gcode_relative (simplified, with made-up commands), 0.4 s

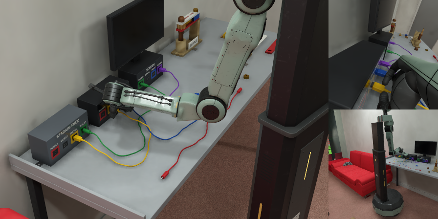R 581 128 40, 40 1 -92, 21 -97 8, 8, tips 18 37 128, 24 74 132, 8 53 76, -13 51 68. Base. Camera -642 1056 1073, 60 -58 -56, -70 -72 0

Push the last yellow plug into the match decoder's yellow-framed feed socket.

G91 G1 X-13.1 Y-4.5 Z-3.6 A-1.3 B-0.2 C1.9 S13.1
M100 (thumb) 3.6 0.4 0.2
M100 (index) -0.5 2.4 -1.0
M100 (middle) 0.0 -0.8 9.8
M100 (ring) 0.1 -1.8 9.4
